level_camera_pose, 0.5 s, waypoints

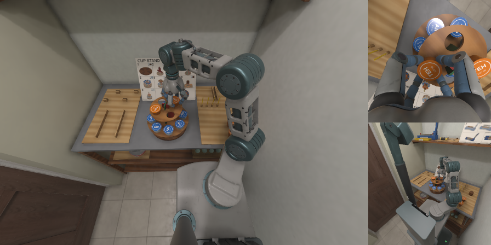R -53 518 486, 0 100 0, -96 0 28, 47, tips 0 -33 157, 33 0 157, 0 34 158, -34 0 157. Base. Camera 730, 0 84 54, 100 0 0
R487629372500600500404500528047t500500500i500500500m500500500r500500500 B500500500

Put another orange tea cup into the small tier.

R487626372500600500404500528074t500486500i514500500m500514499r486500500
